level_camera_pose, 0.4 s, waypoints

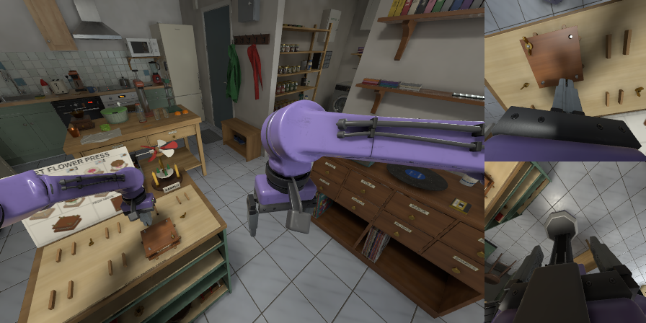R 73 310 215, 0 100 0, 99 0 14, 94. L -369 562 405, 0 100 0, -97 0 -24, 2. Camera 1536, 0 57 82, 100 0 0
R518577304500600500599500514094 L408640351500600500403500476002

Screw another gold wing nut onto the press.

L402641349500600500433500426000
